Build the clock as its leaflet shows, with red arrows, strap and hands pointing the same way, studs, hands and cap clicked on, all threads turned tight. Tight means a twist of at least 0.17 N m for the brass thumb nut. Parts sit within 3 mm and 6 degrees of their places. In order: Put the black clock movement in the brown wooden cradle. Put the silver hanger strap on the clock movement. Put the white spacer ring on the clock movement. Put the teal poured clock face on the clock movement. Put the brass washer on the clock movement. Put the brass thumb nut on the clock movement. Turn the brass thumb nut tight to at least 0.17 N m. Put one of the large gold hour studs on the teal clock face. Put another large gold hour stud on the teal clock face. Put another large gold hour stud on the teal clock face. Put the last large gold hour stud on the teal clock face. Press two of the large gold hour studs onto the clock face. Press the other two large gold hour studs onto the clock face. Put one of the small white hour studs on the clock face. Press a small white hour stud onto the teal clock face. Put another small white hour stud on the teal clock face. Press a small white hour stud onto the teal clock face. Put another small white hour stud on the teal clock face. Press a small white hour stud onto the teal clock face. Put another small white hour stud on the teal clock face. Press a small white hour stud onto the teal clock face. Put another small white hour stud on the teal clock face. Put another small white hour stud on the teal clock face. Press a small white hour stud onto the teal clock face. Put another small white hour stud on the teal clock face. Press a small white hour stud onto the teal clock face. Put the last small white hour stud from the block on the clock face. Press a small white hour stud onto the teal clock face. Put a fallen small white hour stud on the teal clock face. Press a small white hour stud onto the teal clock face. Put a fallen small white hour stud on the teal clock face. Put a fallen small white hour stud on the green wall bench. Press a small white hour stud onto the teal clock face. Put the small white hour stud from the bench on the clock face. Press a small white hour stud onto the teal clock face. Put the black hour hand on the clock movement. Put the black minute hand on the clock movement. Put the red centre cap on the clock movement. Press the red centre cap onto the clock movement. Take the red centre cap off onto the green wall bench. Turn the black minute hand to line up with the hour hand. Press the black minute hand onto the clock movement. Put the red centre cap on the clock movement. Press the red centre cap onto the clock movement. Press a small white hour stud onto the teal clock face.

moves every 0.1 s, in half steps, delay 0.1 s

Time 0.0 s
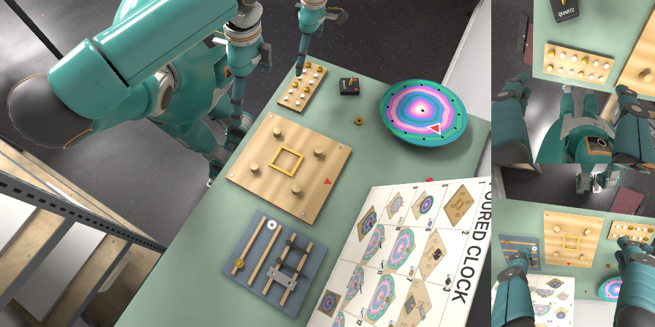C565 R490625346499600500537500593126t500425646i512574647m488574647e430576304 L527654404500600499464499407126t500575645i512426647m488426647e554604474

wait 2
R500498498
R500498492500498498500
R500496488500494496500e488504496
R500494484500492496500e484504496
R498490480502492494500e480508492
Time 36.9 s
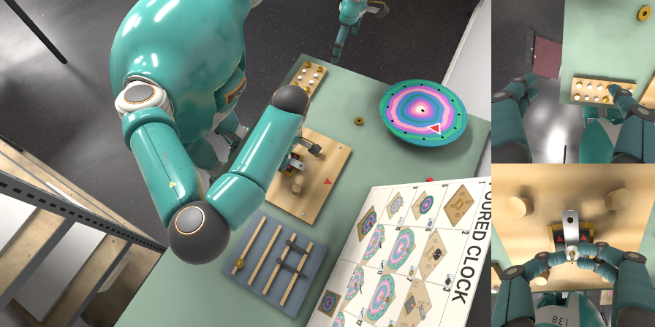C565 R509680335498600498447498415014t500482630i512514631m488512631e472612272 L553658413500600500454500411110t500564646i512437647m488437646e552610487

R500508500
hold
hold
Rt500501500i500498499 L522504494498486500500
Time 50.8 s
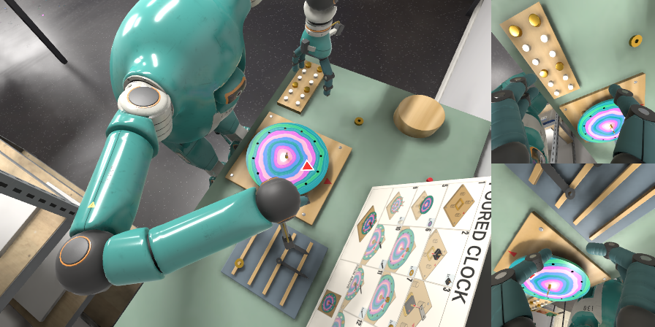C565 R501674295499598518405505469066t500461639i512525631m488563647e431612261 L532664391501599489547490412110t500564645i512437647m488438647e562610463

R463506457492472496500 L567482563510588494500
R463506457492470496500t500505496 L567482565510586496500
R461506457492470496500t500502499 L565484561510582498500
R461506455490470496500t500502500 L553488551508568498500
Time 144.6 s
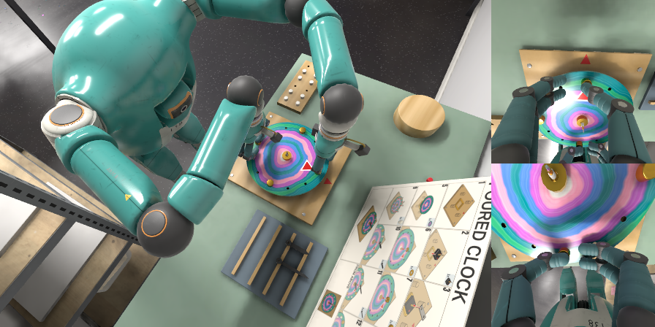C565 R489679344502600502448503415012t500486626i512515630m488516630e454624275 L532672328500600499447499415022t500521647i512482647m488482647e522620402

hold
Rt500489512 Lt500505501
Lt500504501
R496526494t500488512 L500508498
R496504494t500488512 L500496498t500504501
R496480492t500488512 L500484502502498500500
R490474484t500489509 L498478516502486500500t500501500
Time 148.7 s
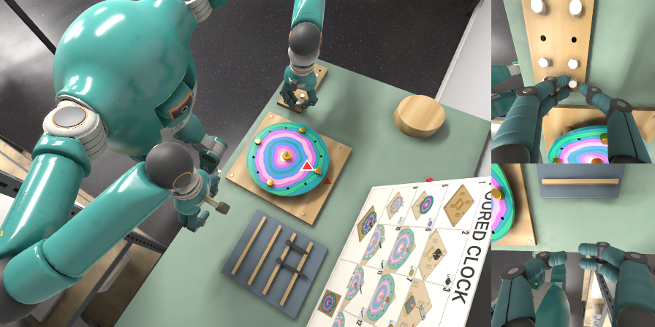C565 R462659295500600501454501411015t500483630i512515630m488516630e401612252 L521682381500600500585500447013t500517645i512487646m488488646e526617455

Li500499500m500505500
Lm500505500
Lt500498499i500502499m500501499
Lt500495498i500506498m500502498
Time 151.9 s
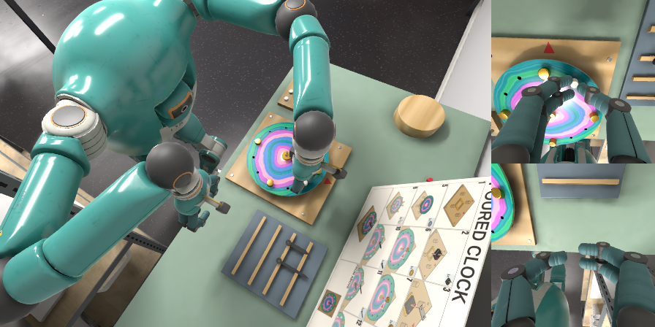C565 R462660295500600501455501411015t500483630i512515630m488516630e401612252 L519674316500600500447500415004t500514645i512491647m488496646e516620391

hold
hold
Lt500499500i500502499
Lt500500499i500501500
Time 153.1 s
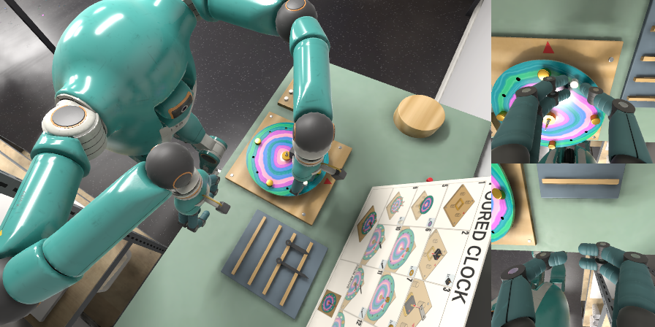C565 R462660295500600501455501411015t500483630i512515630m488516630e401611252 L519675316500600500447500415016t500518645i512484647m488488646e516620391

R512504504 L500474506500496500500m500498500
R534510509500502500500 L500466518500488500500
R564516519500504500500 L497468548500468500500m500499500
R592524527500504500500 L491478586500444500500
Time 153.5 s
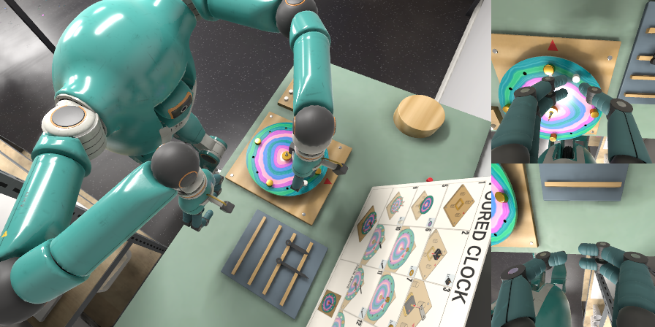C565 R465661296500600501454501411015t500483630i512515630m488516630e405613252 L519670318500600500450500413017t500517646i512483647m488484646e517618393

R608528532500504500500 L490494614500428502500
R617530534500506500500 L488506624500420502500
R616530532500506498500 L486514626500418502500
R614532530500506498500 L486518624500420502500e518490618
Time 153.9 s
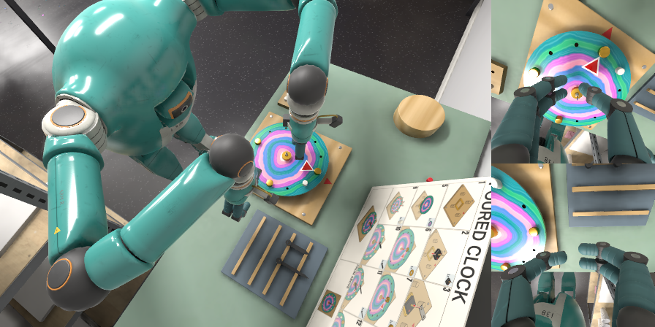C565 R487666303499600501451500413015t500483630i512515630m488516630e428619257 L517667340501600500497500400017t500517646i512483647m488484646e526615414

R610530530 L486522624500420502500
R602526528498504498500e577510557 L486524624502418502500
R580522523498504498500 L486522616502424502500
R554518513 L488522604502432502500
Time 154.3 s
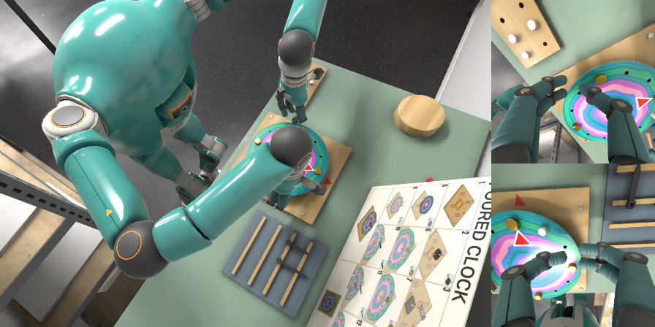C565 R510673309499600501448500414015t500483630i512515630m488516630e448623269 L514672367501600500554499416017t500517646i512483647m488484646e528614440

R528512506 L491518580500446502500
L493516552500464500500
R502500500 L496510528502480500500
L500504510
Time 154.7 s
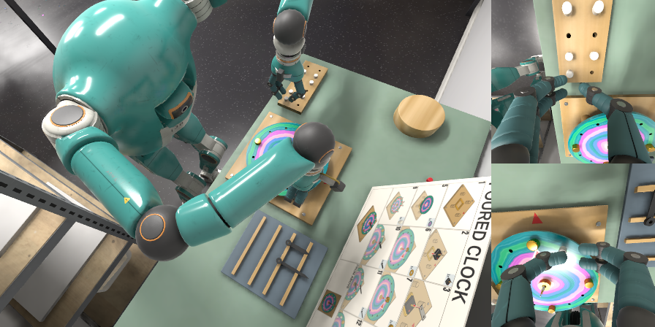C565 R518676312499600500447500415015t500483630i512515630m488516630e453624274 L512676385500600499583499444017t500517646i512483647m488484646e524614459

hold
hold
hold
hold
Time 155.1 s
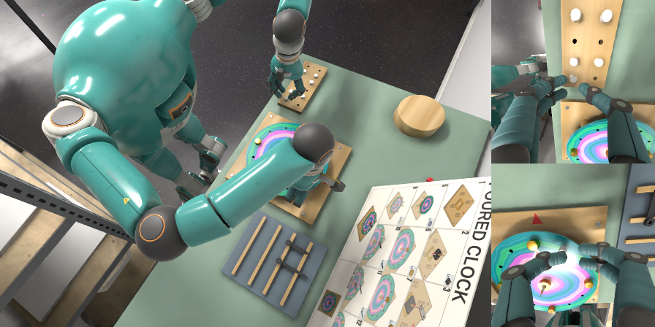C565 R518675311500600500447500415015t500483630i512515630m488516630e453624274 L512677386500600500585500447017t500517646i512483647m488484646e524614460

R498512502 L500512498
R496522502500502500500 L502524496500498500500
R498526502 L502526498
R500522500 L500518500
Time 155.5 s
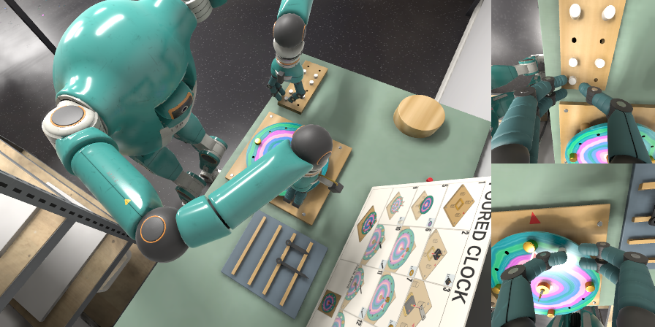C565 R518678312500600500447500415014t500484629i512515630m488516630e453625274 L513680386500600500585500448017t500517646i512483647m488484646e524615459

R498528498500500500500 L500510500
R498532496t500498503
R498532494t500497505
R496528494t500496507
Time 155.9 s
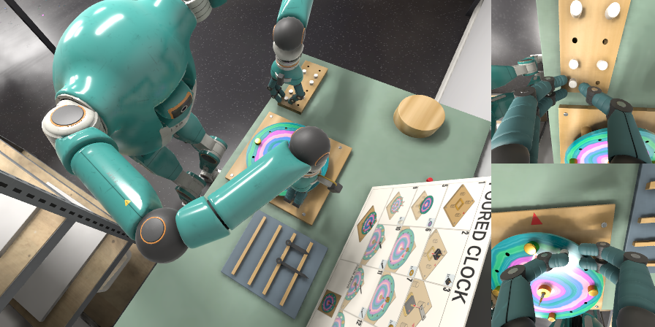C565 R518679313502600501447502415012t500486624i512515630m488516630e453626274 L513681386500600500585500448017t500517646i512483647m488484646e525616459

Rt500495508
Rt500494509 Lt500501500
Rt500494510
Rt500493511
Rt500492511
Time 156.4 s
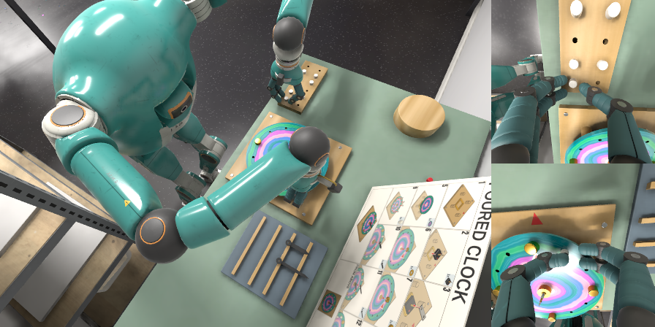C565 R518679313502600502447503415012t500486625i512515630m488516630e453627273 L512682386500600500585500448017t500518645i512483647m488484646e525617459

Rt500492511
Rt500491511
Rt500490511
Rt500489511 L504502496
Rt500489512 L506502496
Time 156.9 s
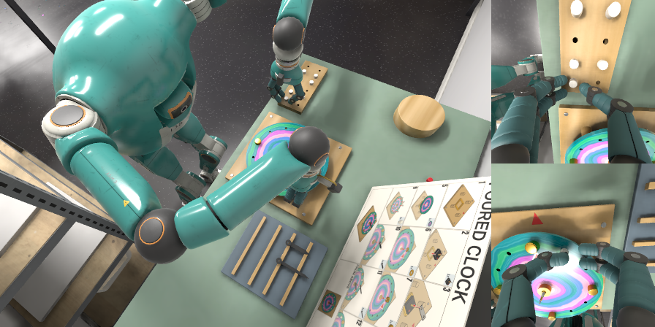C565 R518679312502600502447503415012t500486627i512515630m488516630e452626273 L512682386500600500585500448017t500518645i512483647m488484646e525617459

Rt500488512
hold
Rt500487511
hold
Lt500495500i500505500m500505500
Rt500487510
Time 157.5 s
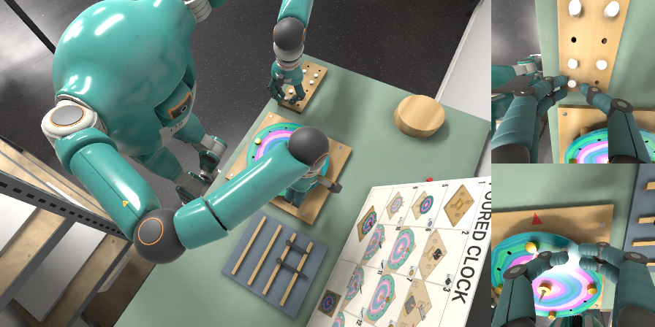C565 R518678312503600502447503415013t500485629i512515630m488516630e452626273 L513682386500600500585500448017t500518645i512483647m488484646e525617459

Rt500486510 Lt500495500i500505500m500505500
Lt500495500i500506500m500505500
Rt500486510 Lt500495500i500506500m500505500
Lt500500499i500501500m500505500
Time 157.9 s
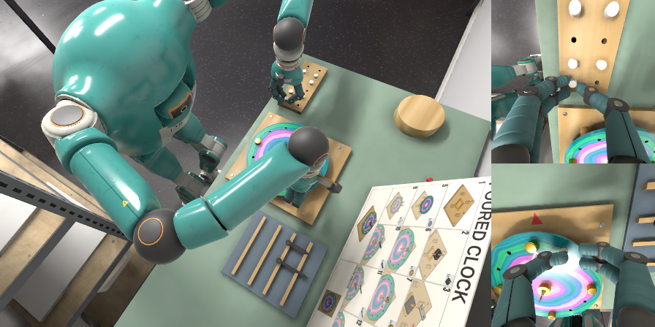C565 R518678312503600502447503415013t500485629i512515630m488516630e452626273 L513681386500600500585500448007t500513646i512488647m488489647e525617459

Lt500501500i500500499m500505500
Rt500486509 Lt500495498i500505498m500501499
Lt500492498i500507498m500502498
Rt500486509
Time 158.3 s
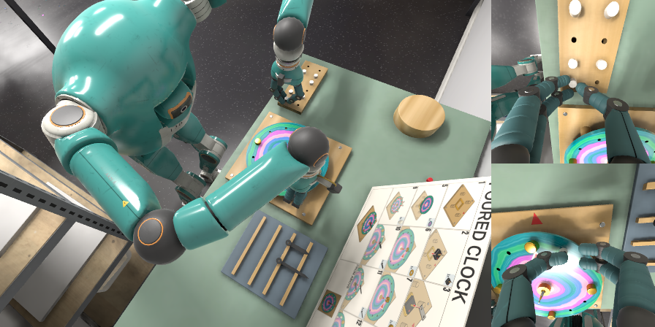C565 R518678312503600502447503415014t500484629i512515630m488516630e452626273 L513681386500600500585500448004t500512646i512488647m488494647e525617459

R498520498 L502498498
R498494498 L502490498t500495498
R488480494 L502480492500504500500i500508497
R470480486498498502500e496490494 L502470482500510500500e502482484
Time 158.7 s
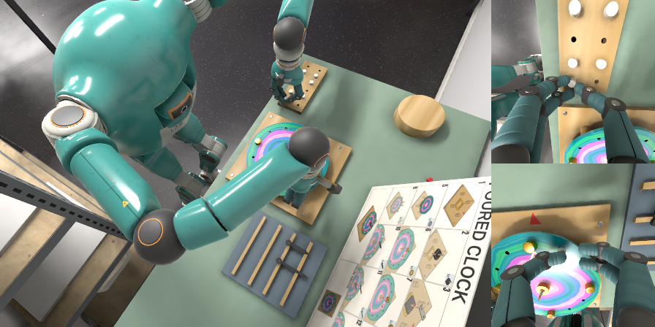C565 R517677311501600501447502415017t500481632i512515630m488516630e452626273 L513681385500600501585500448002t500510646i512488648m488496645e525616459

R440482471t500500499e451486459 L497468456500526500500e511484458
R413478455500496500500t500509494 L495472422500548500500e517492420
R395478446t500511493 L493474400500562500500e519502400
R393470446500496500500 L492468390500568500500e510496390
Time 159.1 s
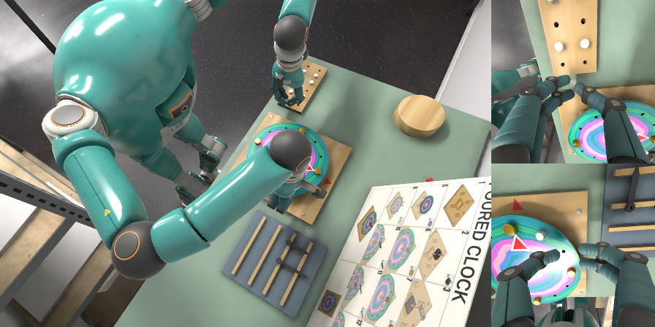C565 R506673306500600500448500414024t500474635i512515630m488516630e443623265 L512674376500600500573500432001t500510645i512488648m488496645e527614449

R391474448500496502500t500505497 L492472392500568500500e502498390
R391472448500496502500t500502499 L492472390498570500500e492494388
R393476446500496502500 L492474390500570500500
R393474446500496502500 L492472390500568498500
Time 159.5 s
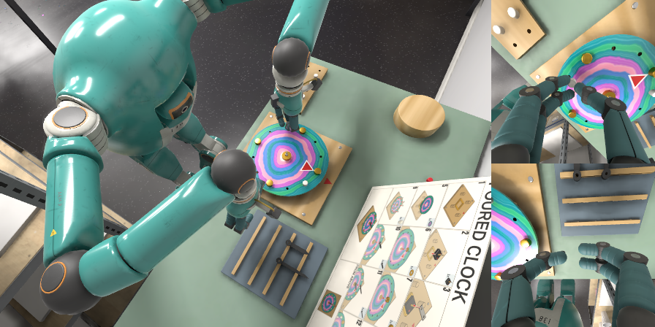C565 R482667294501600500451501413015t500483630i512515630m488516630e419618254 L511668352499600500530500405001t500510645i512488648m488496645e527613425

R397474450500496502500 L492486390498568498500
R405478453500496500500 L492510394498570500500
R425482461500496502500 L495528400500564500500
R450488475 L495532412500556498500
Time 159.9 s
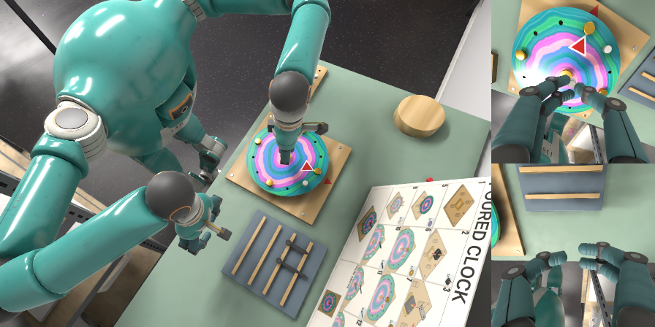C565 R460661283501600501453501412015t500483630i512515630m488516630e392612251 L509665329499600501479500402001t500510645i512488648m488496645e521614402

R474494486 L497528434498542498500
R490498494 L499524458498528500500
R498500500 L502516480498514500500
R500500500498500500500
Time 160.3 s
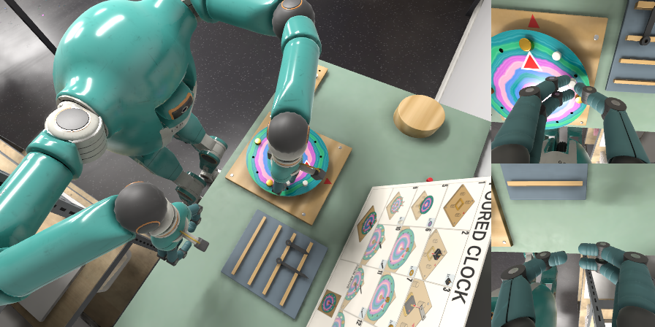C565 R453660279500600501454501411015t500483630i512515630m488516630e383610253 L507671314500600501449501414001t500510645i512488648m488496645e514618388

hold
R500500500500500500500
hold
hold
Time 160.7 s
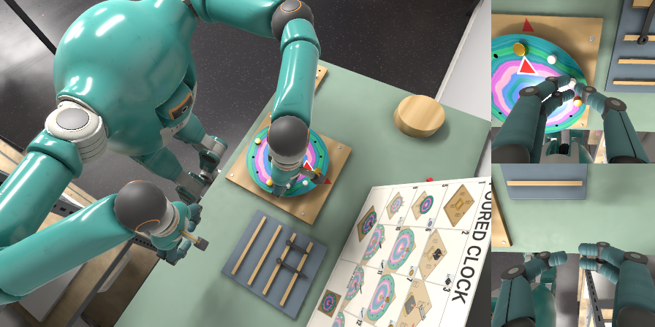C565 R453659279500600500454500411015t500483630i512515630m488516630e383610253 L508671313500600500447500415001t500510645i512488648m488496645e514619387

hold
hold
L498500500
hold
L498500500
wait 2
L500508500
L498514500
L498516500
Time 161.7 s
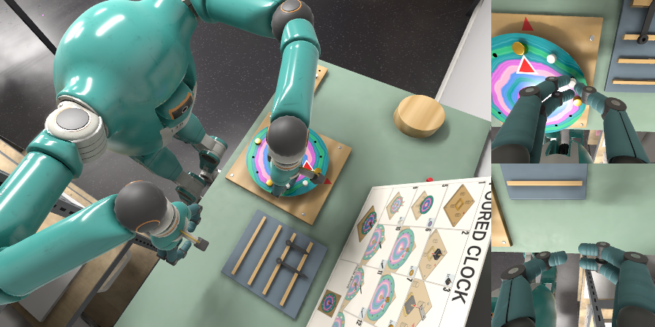C565 R453660279500600500454500411015t500483630i512515630m488516630e383610253 L507672313500600500447500415001t500510645i512488648m488496645e514619387

L500514500500502500500
L500510500
hold
Lt500497499
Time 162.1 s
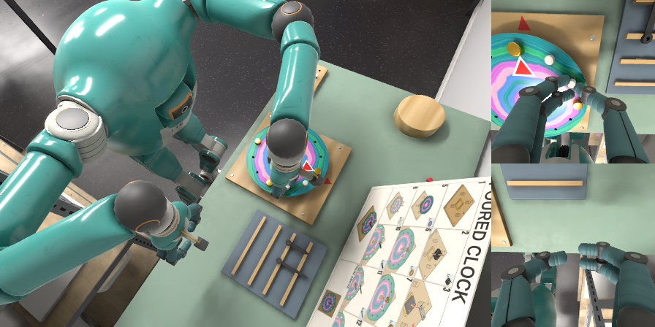C565 R453659279500600500454500411015t500483630i512515630m488516630e383610253 L507674313500600500447500415001t500509645i512488648m488496645e514620387

hold
hold
L498500500
L498492500
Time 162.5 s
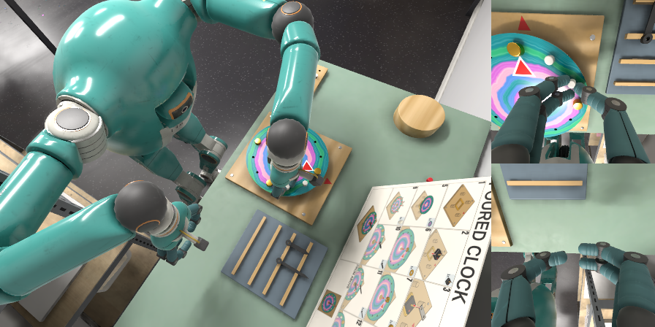C565 R453660279500600500454500411015t500483630i512515630m488516630e383610253 L507674313500600500447500415001t500509645i512487647m488496645e514620387

L500490500
L500488500t500497499m500499501
L500492500
Lm500499500
